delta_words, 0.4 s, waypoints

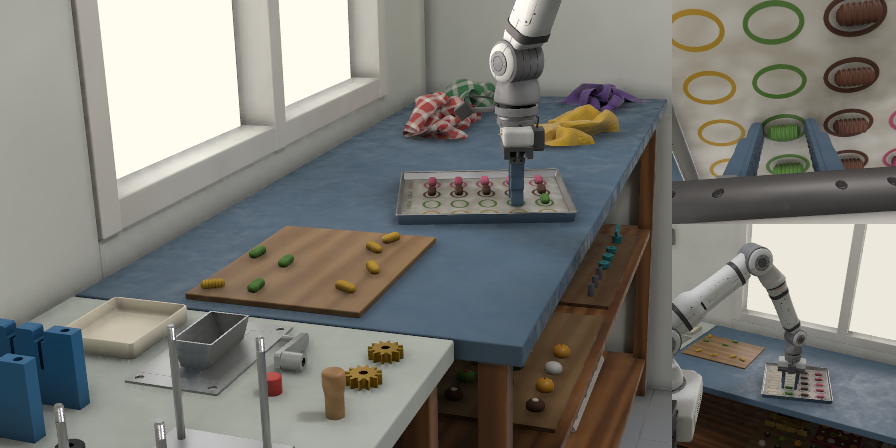R 280 471 1701, 0 100 0, 10 0 100, 41. Base. Camera 490, -1 29 96, 100 5 0

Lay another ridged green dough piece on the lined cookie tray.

R left 6 up 28 near 4 cw 1
